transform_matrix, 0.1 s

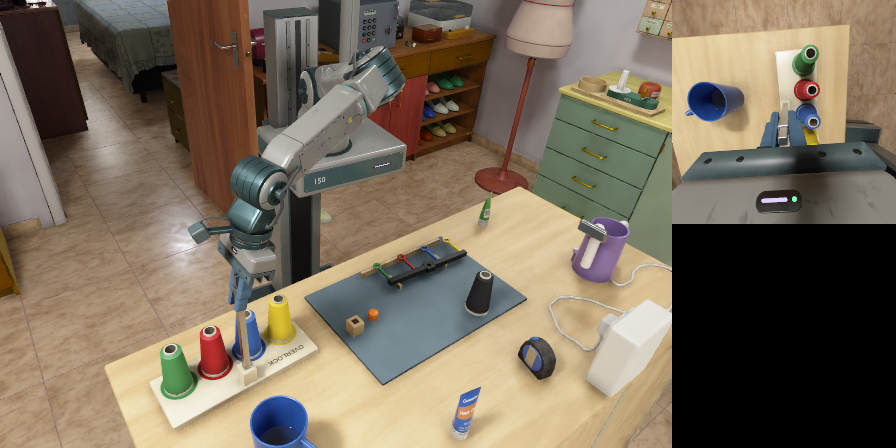R 574 -433 230, 3 -25 -97, -99 -14 0, 11. Base. Camera 1194 -601 839, -71 41 -58, 48 88 3
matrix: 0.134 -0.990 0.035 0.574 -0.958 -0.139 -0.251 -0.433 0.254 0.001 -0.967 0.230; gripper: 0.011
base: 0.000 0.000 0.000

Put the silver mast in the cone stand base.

matrix: 0.135 -0.990 0.032 0.574 -0.959 -0.139 -0.249 -0.433 0.251 0.003 -0.968 0.213; gripper: 0.000
